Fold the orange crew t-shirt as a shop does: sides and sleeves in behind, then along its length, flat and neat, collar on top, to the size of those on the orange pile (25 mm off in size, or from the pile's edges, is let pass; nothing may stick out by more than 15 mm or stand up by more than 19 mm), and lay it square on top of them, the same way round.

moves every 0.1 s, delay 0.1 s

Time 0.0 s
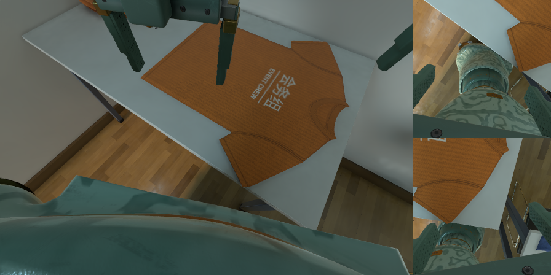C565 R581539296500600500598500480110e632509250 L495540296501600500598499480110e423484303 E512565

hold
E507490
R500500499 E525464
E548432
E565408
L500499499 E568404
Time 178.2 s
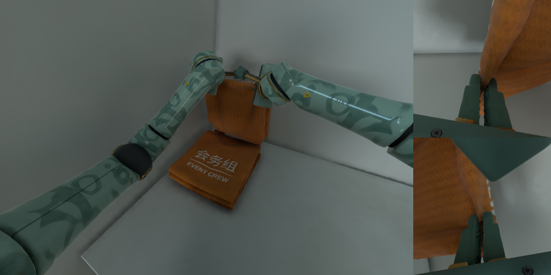C536 R547544388504534594519407533005e588532278 L511543407513536592481593467007e459568318 E520536

R494511490498500501500 L494510490498500501500
R494510490498500501500 L494509490498500501500
R494510489498500501500 L494510489498500501500
R494510489498500501500 L495509489498500502500
R494510490497500502500 L495510489497500502500
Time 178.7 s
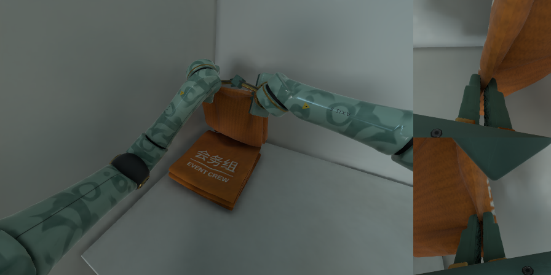C536 R544550383503538593520409536005e590534277 L508548402513539591480591464007e457573316 E520536

R494509490 L494510490
R495509489498500501500 L494510489498499501500
R495510489498500501500 L494509489498499501500
R495509490498500501500 L495509490498500501500
R496506493 L496506494
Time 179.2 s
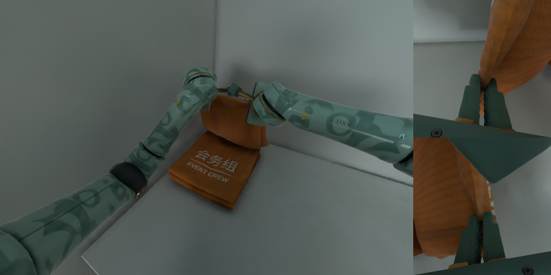C536 R541556377502541591522411540005e592536277 L506554396511543590478589460007e455579314 E520536

hold
hold
hold
L500499499
hold
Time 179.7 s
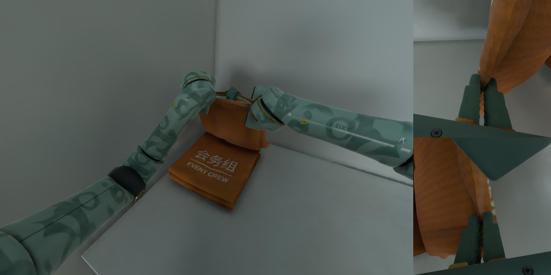C536 R540557376502542591522411541005e592536277 L505555396511544589478589460007e455579314 E520536

hold
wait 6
Le507503498
Le515507494
L500499499e521509491
Le517507492
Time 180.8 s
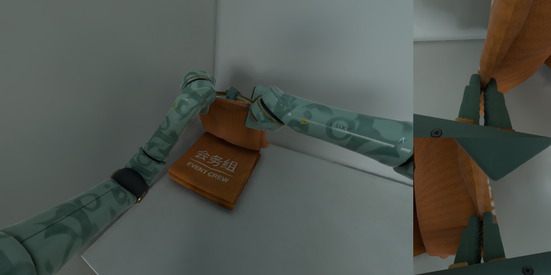C536 R540557376502542591522411541005e592536277 L505555396511544589478589459007e460582311 E520536

R499499499
hold
hold
hold
hold
R500499500
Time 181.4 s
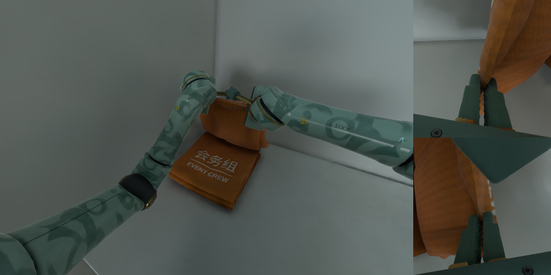C536 R540557376502542591522411541005e592536277 L505555396511544589478589460007e462583310 E520536

R501499501 L500499501 B499500500
R501499502 L501499503 B497499501
R502499503 L502499504 B495499501
R502498505 L503499505 B494498501
R503499507500501501500e496497502 L503499507 B492498502
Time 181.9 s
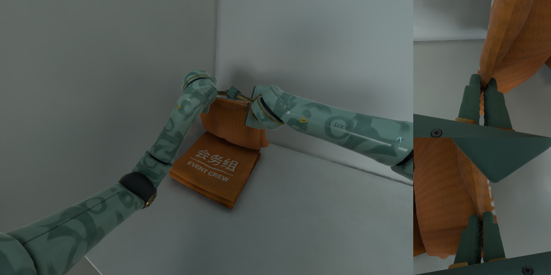C536 R541557378502542591522411541005e591536277 L506555398511544589478589459007e462581311 E520536

R504499509e495497502 L504499509500501500500 B490497503
R504498509e495500502 L504499510 B489497503
R504498510 L505497511 B487497503
R505500512500501500500 L506499512 B486497503
R506499513 L506499513500501500500 B485496503
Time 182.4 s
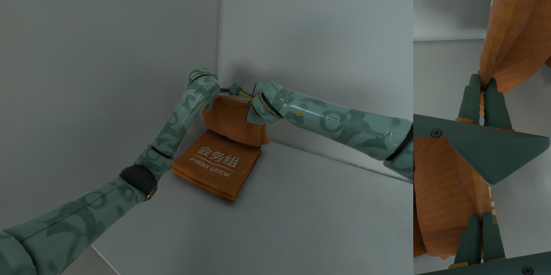C536 R543557384503542590523412541005e588536278 L508555404512544589477588459007e463577313 E520536

R506498514 L506499514 B485496503
R507499513 L507499514500501500500 B484496504
R506498514500501500500 L507499515 B484496504
R506499514 L507499515500501500500 B483496504
R507499514 L507499515 B483496503
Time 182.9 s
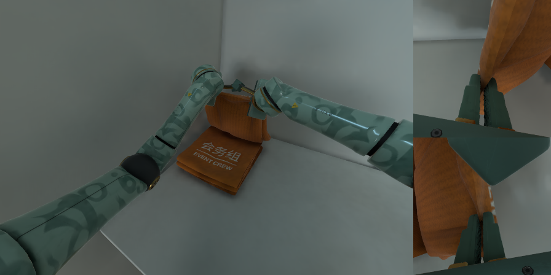C536 R546557392504543590524412541005e582538280 L512555412513544589477588459007e465570316 E520536

R506499514501501500500 L507498514501501500500 B484495503
R506498514 L507498514501501500500 B485495504
R506499513 L507500514500501500500 B485496504
R505498512500501500500 L505499513500501500500 B486497503
R505498510 L505498511 B487497503
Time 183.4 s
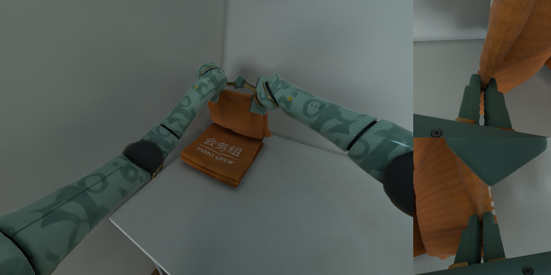C536 R549557399505543590524412541005e573539282 L515555420514544589476588460007e468562318 E520536

R505499509 L505498510 B489497503
R505499509 L505499508500501500500 B490497502
R503499508501501500500 L504499507 B492498502
R502498505 L502499505 B493498501
R501498504 L501499504 B495499501
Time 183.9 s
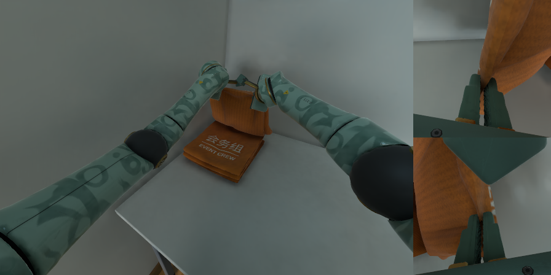C536 R552557404506542590525412540005e563539283 L517555425515544588476588460007e471555319 E520536

R502499502 L502499502 B497499501
hold
hold
hold
hold
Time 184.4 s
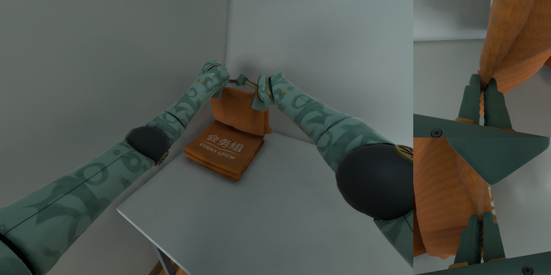C536 R552557404506542590525412540005e560538283 L518555425515544588476588460007e472554319 E520536

hold
R499500499 L499500498
R497504495 L497504494499500501500
R495509490498501501500 L493509490
R494513487 L493512488499500501500
R492514487498500502500 L492513487498500501500
R492514487498500502500 L492513487498500502500
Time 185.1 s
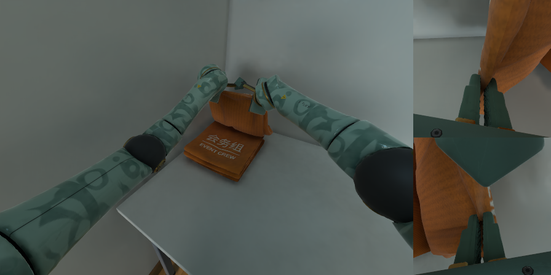C536 R550561401506544590526412541005e570541283 L515559421514546588474587459007e468563318 E520536

R493513488498500501500 L492512488498500502500
R492512488498500501500 L492512488498500501500
R492512488498499501500 L492512488498500501500
R493512487498500501500 L493513488498500501500
R493513487497500502500 L493513488498500501500
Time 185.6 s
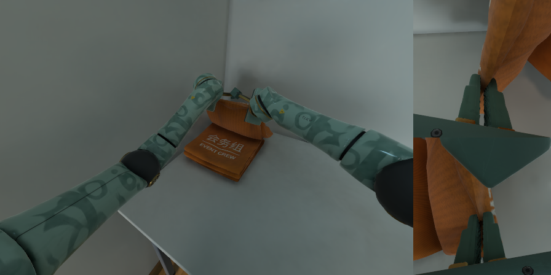C536 R546568395505547588527414544005e577543282 L511566415513549586472585456007e464572316 E520536

R492513488 L492513488498500501500
R492512488498500501500 L492513488498500502500
R492512488498500501500 L493512488
R493512488498500502500 L493512487498499501500
R493513488498500502500 L492512487498499501500
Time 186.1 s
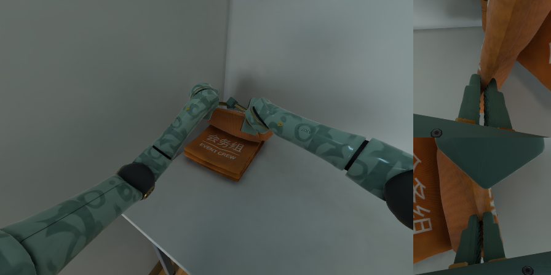C536 R542575389504550586529417547005e580546281 L508573409512552585471583453006e460580313 E520536

R492513488498500501500 L492512488498500501500
R492512488498500501500 L492513488498500501500
R492512487498500501500 L493513488498500501500
R493513487498500501500 L493513488498500502500
R493513488498500501500 L493513488498500502500
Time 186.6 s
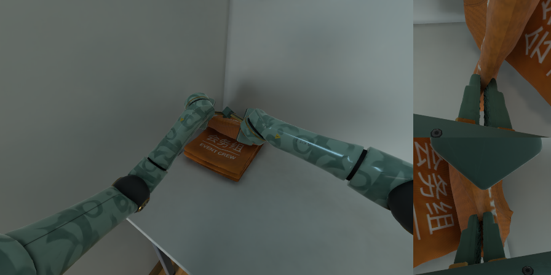C536 R538582383503553585531419550005e583549280 L504580403511555583469581450006e456586309 E520536

R492512488498500501500e503502499 L492512488498500501500
R492512488498500502500e503501499 L492512488498500501500
R492512488498500502500 L492513488498500501500
R493513488497500501500 L493512488498500501500
R493513488497500501500e502501499 L493513488498500502500
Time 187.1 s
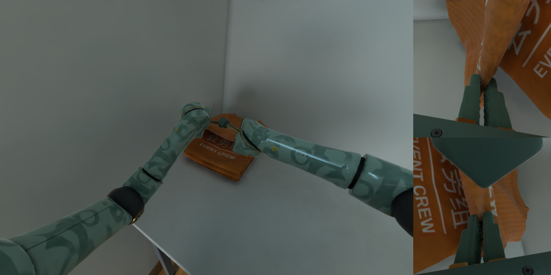C536 R534589377502556583533422552005e584551279 L500587397510558581467579447006e453592305 E520536

R493512488e501498500 L493513488498500502500
R493512488498499501500e501498500 L492513488498500501500
R492511488498499501500e501498500 L492511488498500501500
R495507492498500501500e500499500 L495507492498499501500
Re500499500
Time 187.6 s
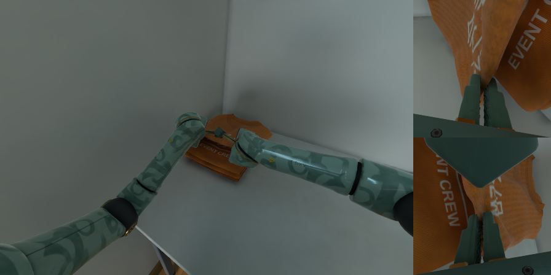C536 R531595371500559581534424555005e585550279 L496594391509561579465576445006e450597301 E520536

hold
hold
hold
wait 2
R498503496499500501500 L498502497499501500500
R496506493499501501500 L496506495498502501500
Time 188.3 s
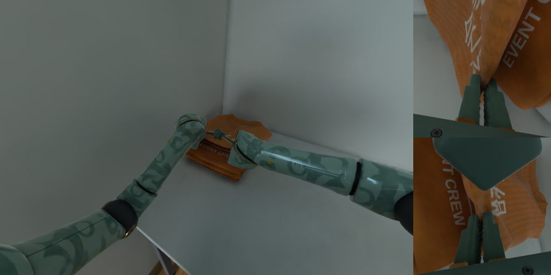C536 R531596370500560580535425556005e584550279 L496594391508562578465575444006e450597301 E520536

R495508492498501502500 L496508494
R495508492498501502500 L496508493498501501500
R495508492498501501500e497499501 L496508493498501501500
R495507492498502501500 L496508494498502502500
R494506492497502501500 L496508494498502502500
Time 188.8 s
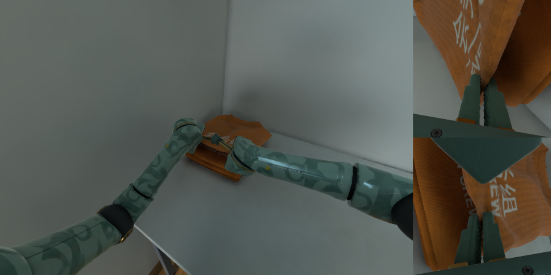C536 R528600367500562578538427557005e584551279 L494599388509565576462572442006e447599298 E520536

R495507492497501501500 L497507494498501501500
R496506494498501501500 L497505494498501501500
R497504495 L497504495
R497503495498500501500 L497504496499500501500
R497503495498500501500 L498504496499500501500
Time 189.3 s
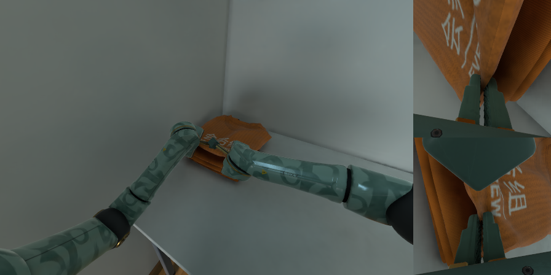C536 R526603364501565576540430560005e583553279 L493602386509567574460570441006e446600297 E520536

R497503496 L498503496499501501500
R497503496499501501500 L498503496
R497502495498501501500 L497503496499501500500
R497502495 L498503496
L498502497499500501500
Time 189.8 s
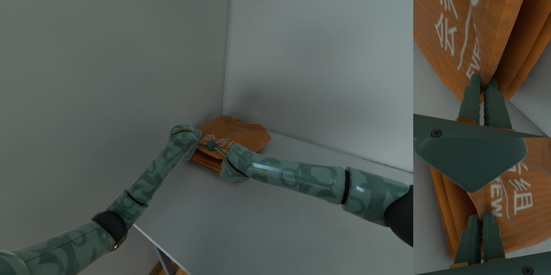C536 R525605362501567574541432561005e582553279 L492604384509568573459569441006e444601296 E520536

hold
hold
hold
R501495500499501503500 L502493502497500502500
R503489501497501504500 L504488505495500503500
R505485504 L506485506496500502500
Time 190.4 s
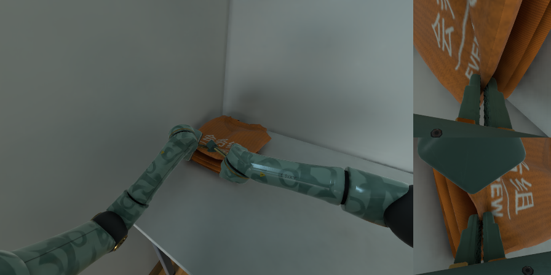C536 R525604362500568574543434561005e583553279 L492603384508570571457566438006e448599298 E520536

R506484507499500501500 L505484507
R506484508 L505483507
R506484507 L505484507
R506484507 L506484506500499501500
R506484507 L506484507
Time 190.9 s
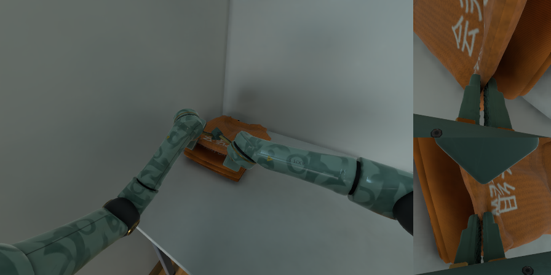C536 R528596366498569573544435562005e584549279 L495595388506572569456564437006e453594303 E520536

R508482508501499500500 L507481507501499500500
R509480508 L508480507502499499500
R510478508501499499500 L509479507
R509479508501499499500 L509479507502500499500
R509479508502500499500 L509478507502500498500
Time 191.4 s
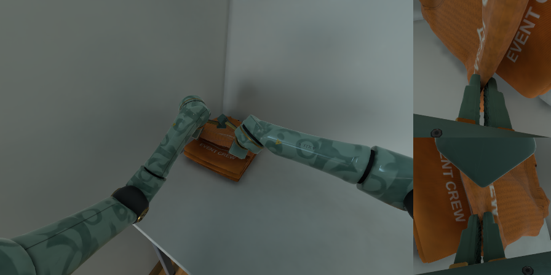C536 R532587370498568573543434562005e586544279 L499586392506571570458565437006e458588308 E520536

R510478508502500499500 L509479507502499499500
R510478508502499499500 L509478507502499499500
R510479508502499499500 L509478507
R510479508 L509478508501499499500
R509478508501500499500 L509479507502499499500
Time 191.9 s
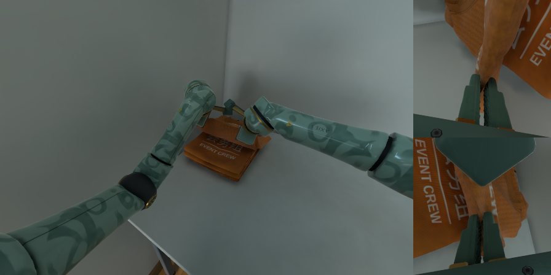C536 R537576375498566575541432561005e587540279 L503575396506569572460568438006e464579312 E520536

R509478508502499499500 L509479507
R509479507502499499500e500487500 L509479507502500499500
R510479508502500499500 L509478507502499498500
R509478507502499499500 L509478506
R507477502 L506476501501499499500
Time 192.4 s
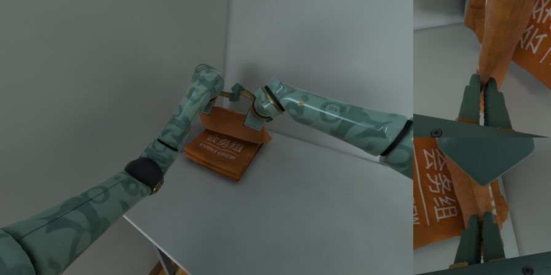C536 R542565379498564577539430559005e587534279 L508564400507567574462570440006e468570315 E520536

R506475497500498500500 L504475495501498500500
R504475493500498500500 L503475491501498500500
R504475493500498500500 L502475490501498500500
R504475493500498500500 L502475491500498500500
R504475494500498500500 L503475491500498500500
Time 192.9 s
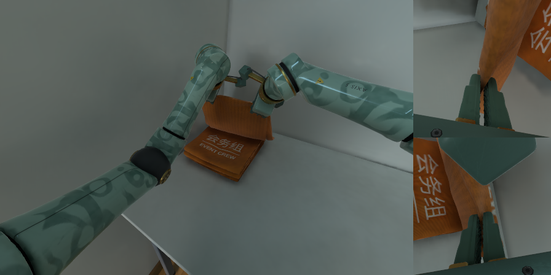C536 R545553378496563577537429560005e590528276 L510552398505566575464571439006e474564316 E520536

R504475494500498499500 L503475491500497500500
R504475494500498500500 L502475491
R504475493500498500500 L502475492500498500500
R504475493500498500500 L503475491500498500500
R504475494500498500500 L503475491500497500500
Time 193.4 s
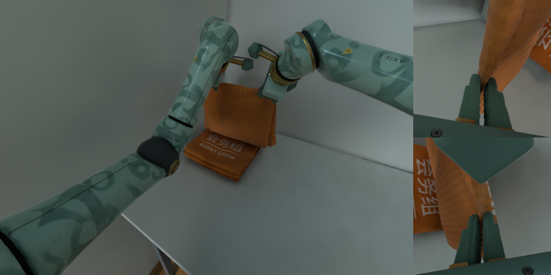C536 R547540375493564577534429562005e592521274 L512540394502567575467571438006e480556315 E520536

R504475494500498500500 L502475491500497500500
R504476494500498500500 L502475491
R504475494500498500500 L503474491501498500500
R504475493500498500500 L502475491501497500500
R504474493501498500500 L503475491
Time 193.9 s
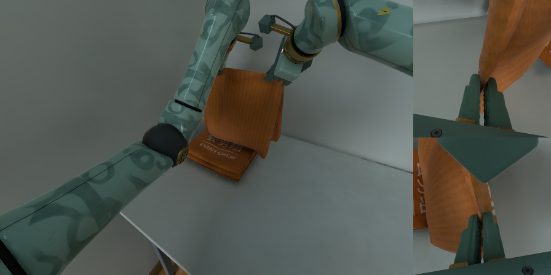C536 R549528372490564576532429563005e593515272 L513527389499566575469571437006e485547314 E520536

R504475494501498500500 L502475491500498500500
R503477494500498499500 L502476491500498500500
R501485496 L501484494
R500493498500499500500
hold
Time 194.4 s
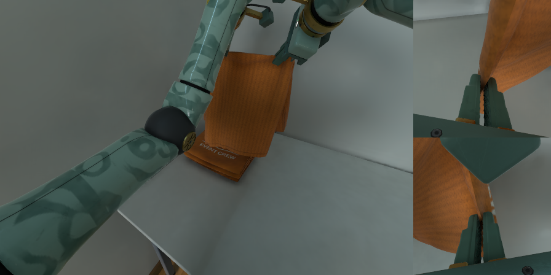C536 R551518370488564576530429564005e592511270 L514517386497567574471571435006e488539313 E520536

hold
hold
hold
hold
hold
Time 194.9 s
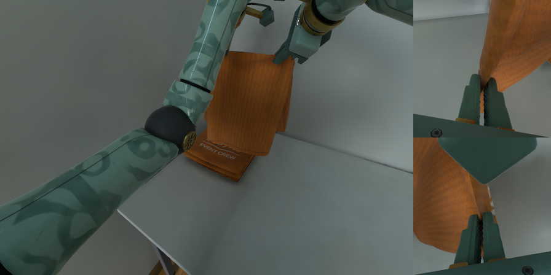C536 R551518369488563576530429564005e592511270 L514517386497567575471571436006e488539312 E520536

hold
hold
hold
hold
hold
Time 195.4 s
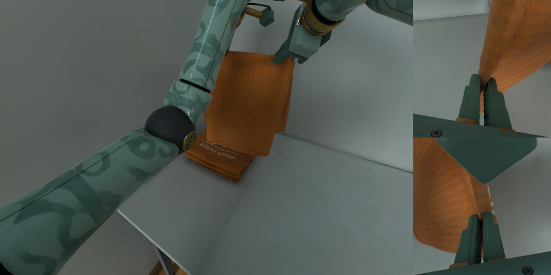C536 R551518369488563576530429564005e592511270 L514517386497567575471571436006e488539312 E520536

hold
hold
hold
hold
hold
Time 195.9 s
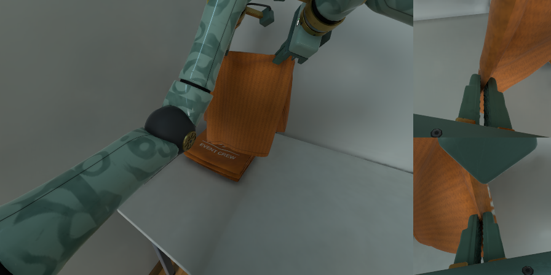C536 R551518369488563576530429564005e592511270 L514517386497567575471571436006e488539312 E520536

hold
hold
hold
hold
hold
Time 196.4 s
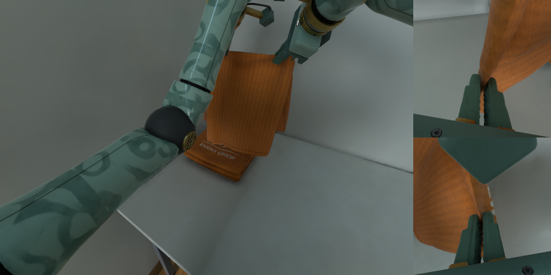C536 R551518369488563576530429564005e592511270 L514517386497567575471571436006e488539312 E520536

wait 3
B498497498
B495490494
B490481489
B486473485
B482466481
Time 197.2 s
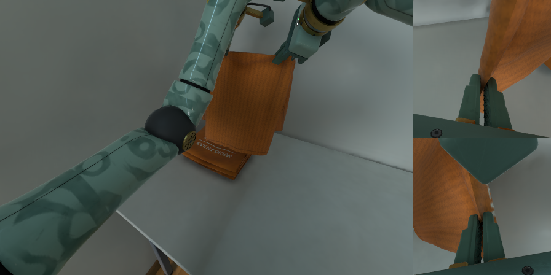C536 R551518369488564576530429564005e594511268 L514517386497567574471571435006e490539311 E520536

B479461477
B476456474
B474453472
B473452471
B474452471
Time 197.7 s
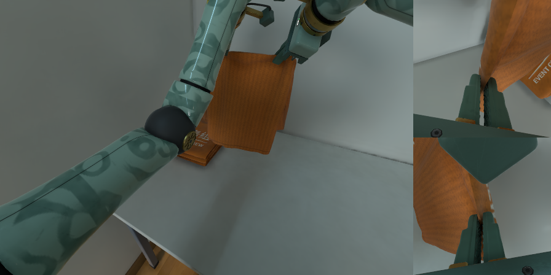C536 R551518370488564576530429564005e595511267 L514517386497567575471571436006e491539310 E520536

B475454473
B477457475
B480462478
B483469482
B487476486
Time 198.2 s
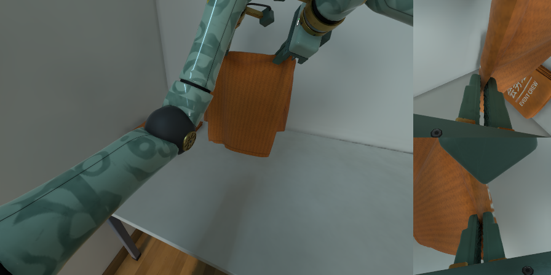C536 R551518370487563576530429564005e593512269 L514517386496566575471571436006e489539312 E520536

B492484491
hold
hold
hold
hold
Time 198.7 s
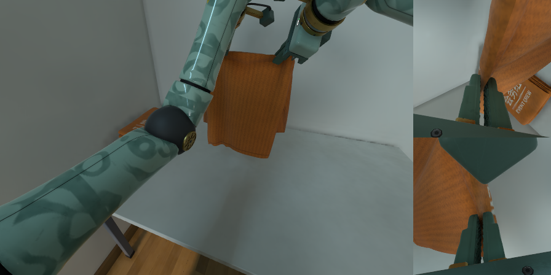C536 R551518369487564576530429564005e592511270 L514517386497567574471571435006e488539312 E520536

hold
hold
hold
hold
E494505
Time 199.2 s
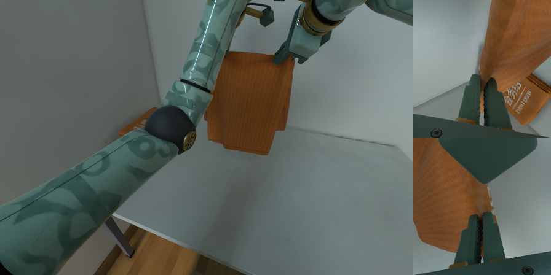C536 R551518369488564576530429564005e592511270 L514517386497567575471571436006e488539312 E520536

E474524
E446550
E425570
E425570
E447550
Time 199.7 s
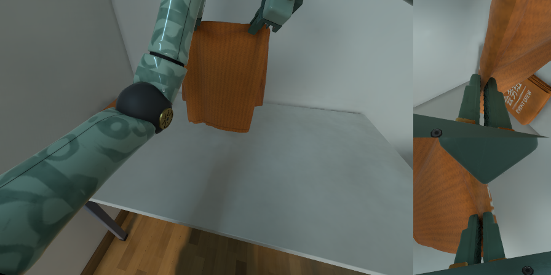C547 R520514378472564572516429569005e582507290 L481513387481567572485571431006e471535309 E508547

hold
hold
hold
hold
hold
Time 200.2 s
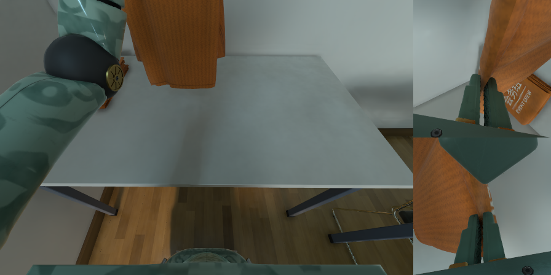C555 R500512381462564567506429570005e573505302 L460511384471567569495571429006e460533306 E500554

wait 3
Le487498502
Le477495504
Le473493503
Le474490502
Le473487501
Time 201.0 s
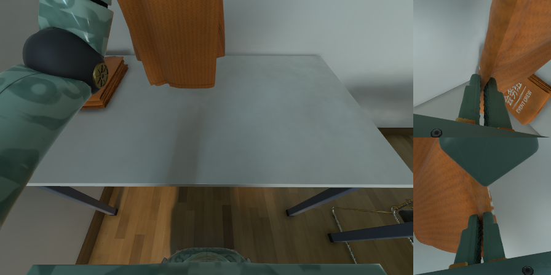C555 R499511381462564567506429570005e573505302 L460511384471566569495571430006e450530307 E500554

L500499499e474484500
Le473482498
Le474480496
Le475478494
L500500499e478475493
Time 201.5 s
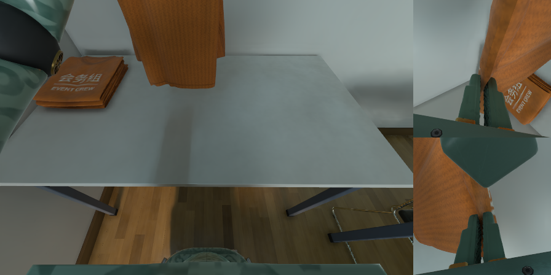C555 R500511381462564567506429570005e573505302 L460510384471566569495571430006e437520305 E500554

Le480474491
Le483474490
Le486471489
Re500500500 L499499499e490472488
Le493477489
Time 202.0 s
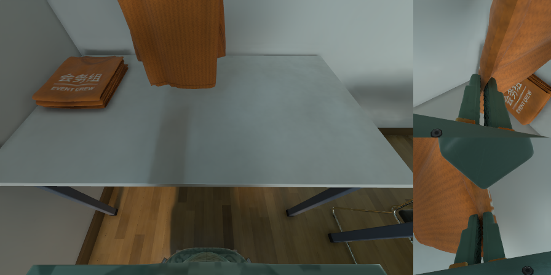C555 R500511381462564567506429570005e573505302 L460510384471566569495571430006e430506300 E500554

L499499498
hold
hold
hold
hold
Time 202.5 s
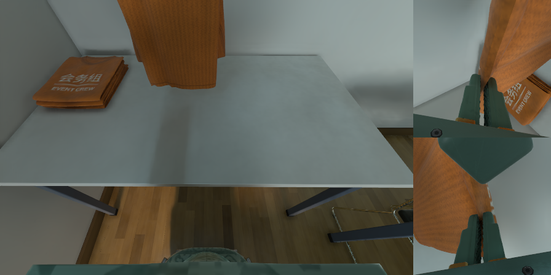C555 R500512381462564567506429570005e573505302 L460511384471567569495571429006e429504299 E500554

hold
R502500489499500500500 L502501487499500501500
R503502479497499499500 L503503475498499501500
R504502472497499499500 L503502469497499501500
R504503472497498500500 L503502470496498500500
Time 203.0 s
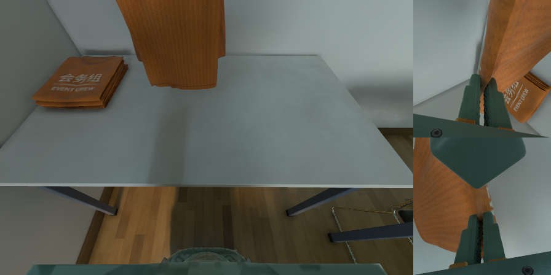C555 R500512376462565566505431572005e577504301 L460512377470567568495570428006e425503297 E500554

R504504473496499500500 L504504471496498500500
R504505474496499500500 L504504472497499500500
R504504473497499500500 L503504471497499500500
R504503472497498500500 L503503470496498500500
R504503472496499500500 L504503471496498500500
